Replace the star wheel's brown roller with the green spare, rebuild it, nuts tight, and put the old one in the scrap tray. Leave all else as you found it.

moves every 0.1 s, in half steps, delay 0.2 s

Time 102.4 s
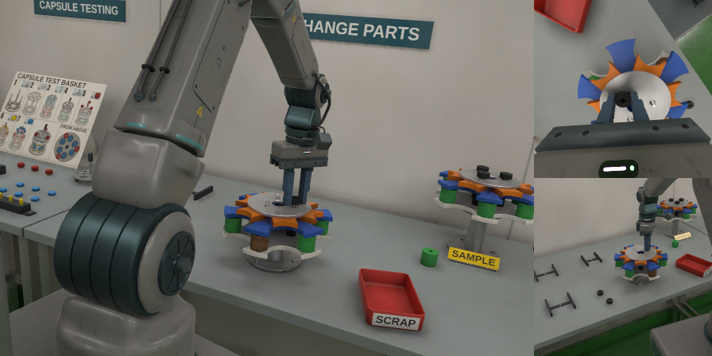C517 R522583472500600500424500435025e491477405

R498496500502376500500
R498496500502376500500
R498496500502378500500
R498496500502378500500
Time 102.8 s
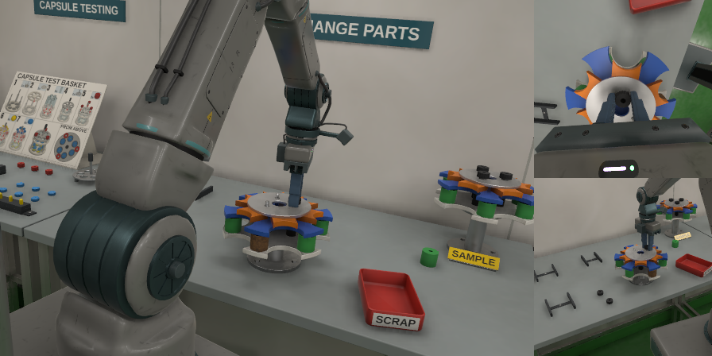C517 R522583472500600500503500400025e497478402

R498496500502378500500
R498496500502378500500
R498494500502378500500e536506484
R498494500500376500500
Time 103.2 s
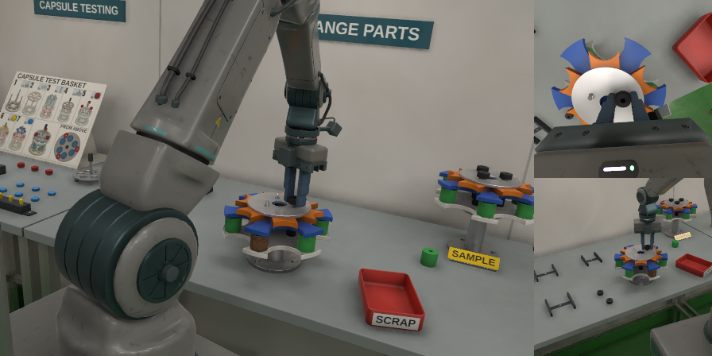C517 R522583472501600500580499440025e503479399

R498494500502376500500
R498494500502378500500
R498494500502378500500
R498492500502378500500
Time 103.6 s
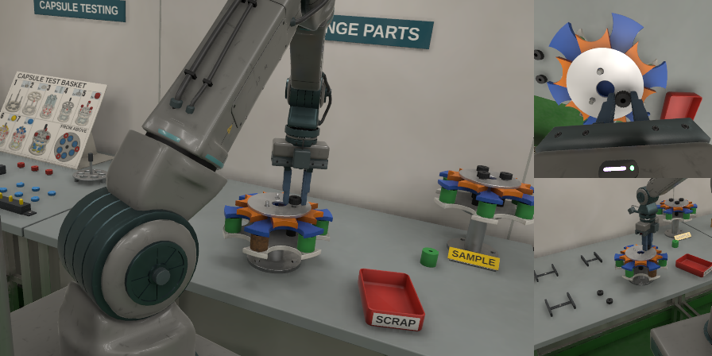C517 R522583471500600500597500525025e510480396

R498492500502378500500
R500498500500378500500e544520486
R500500502500378498500
R500498502502378500500
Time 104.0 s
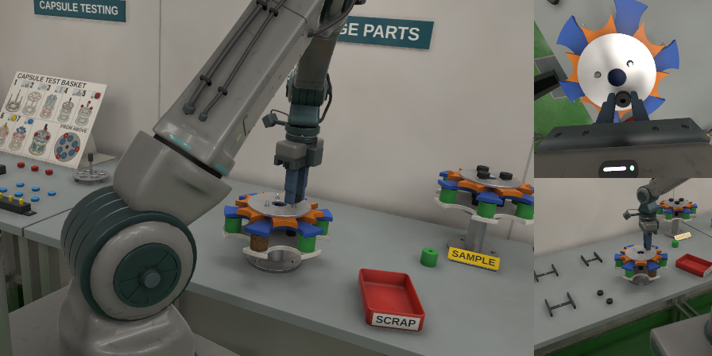C517 R522582471500600500541500591025e518483393

R500496500502378500500
R500494500502386500500
R502496500502428500500
R500498500500474500500
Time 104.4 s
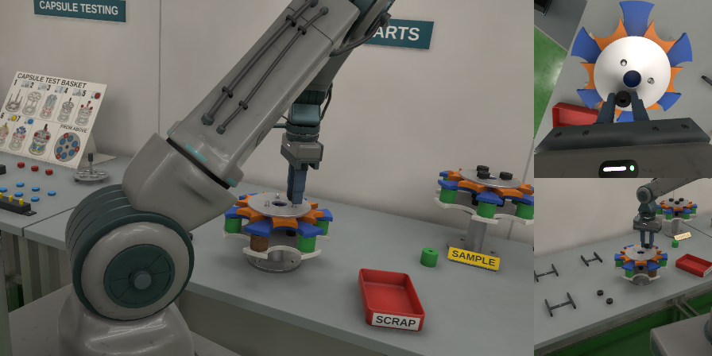C517 R522582472500600500454500589025e526488391

hold
R500500500
R502500498500500500500
hold
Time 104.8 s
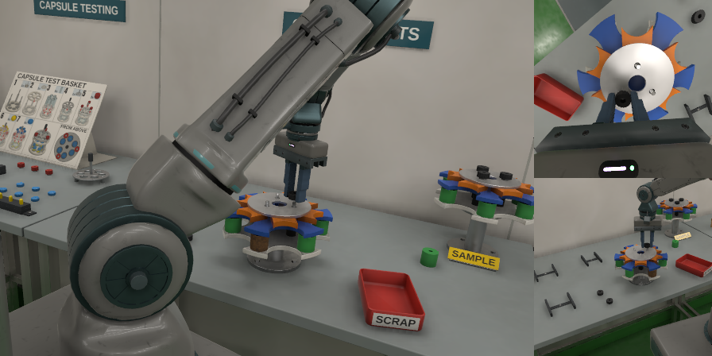C517 R522582472500600500437500577025e527489390

R500494500
R500484500
R490466506500514500500
R470448518500542500500e468480506
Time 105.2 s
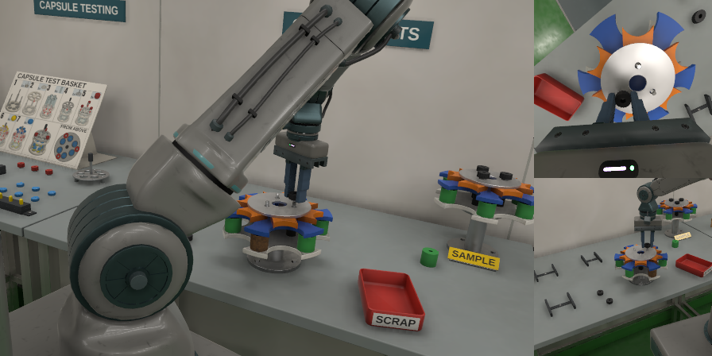C517 R522581472500600500437500577025e527488390

R442450536498566500500
R412470553498582500500
R396498565498590502500
R392520569500594502500
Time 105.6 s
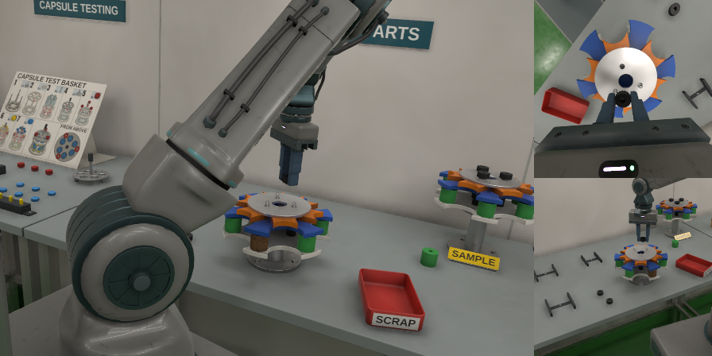C517 R514571477500600500467500594025e517484395

R396542565500594500500
R400556561500594500500
R406570557500594502500e450538578
R418584551500594502500
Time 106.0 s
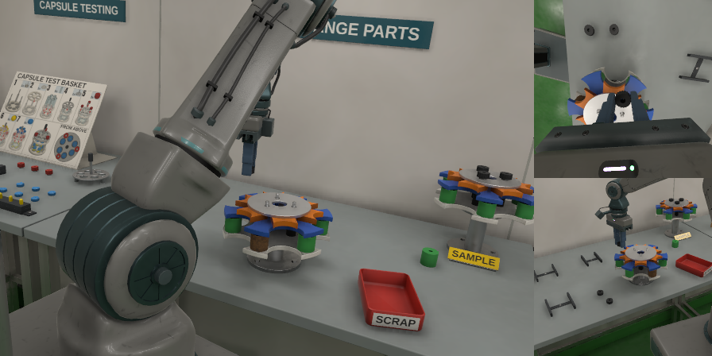C517 R491577491500600500533500594025e504488412

R432600544500594500500
R444610536500592500500
R460608524500586500500
R480596512500574502500
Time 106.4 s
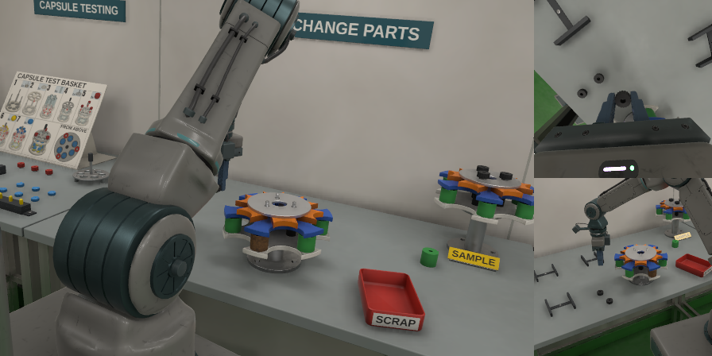C517 R475596502500600500586500552025e493498428

R492572504500550502500
R498548500500524500500
R500530498
R500520498
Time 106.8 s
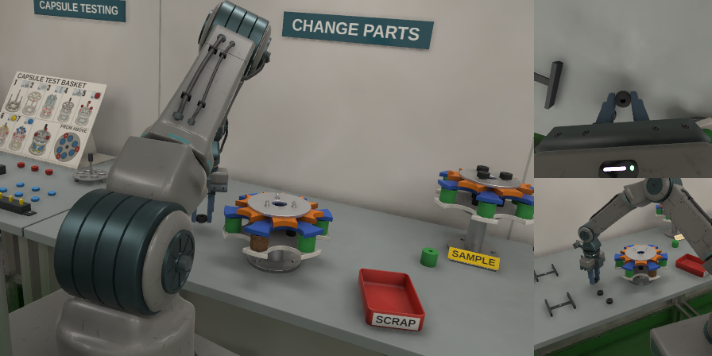C517 R471614504500600500600500509025e488506435

R500514500
R500506500
hold
hold
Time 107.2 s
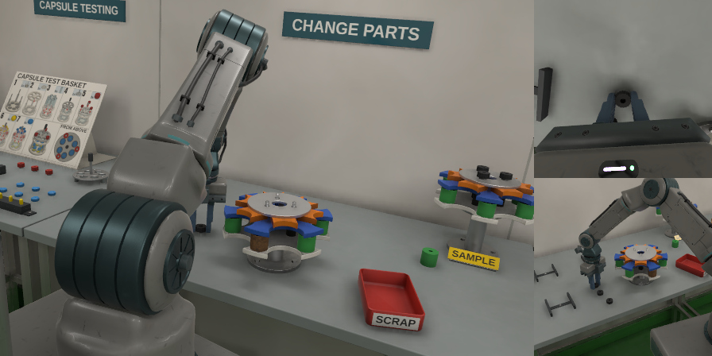C517 R471618504500600500600500508025e488507436

R500502500500500500517
hold
hold
hold
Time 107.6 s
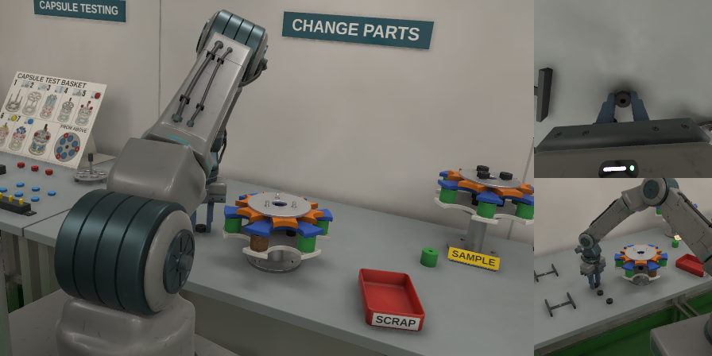C517 R471618504500600500600500507042e488507436

R502490500
R502474500
R502448498500498500527
R504420496
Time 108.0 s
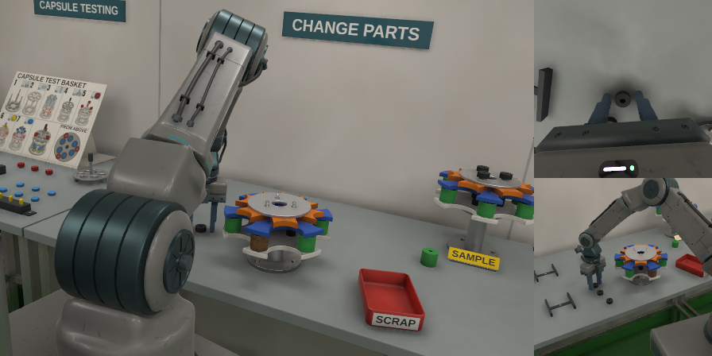C517 R471616504500600500600500508042e488506435

R514396494
R526382488500498500500e518444450
R540380480
R556386472500498500500
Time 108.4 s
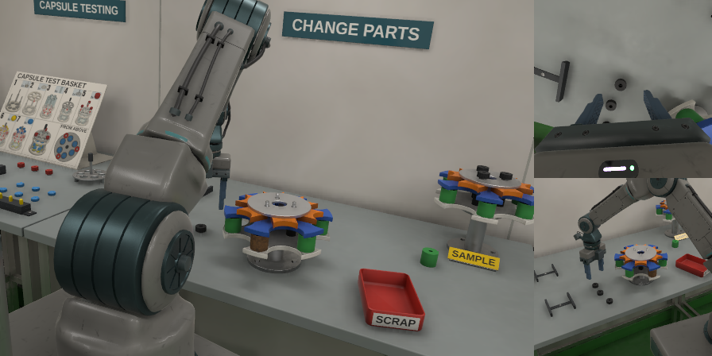C517 R472599503500600500600500509069e488499430

R570398464
R582412457
R596430451498498500500
R604448447
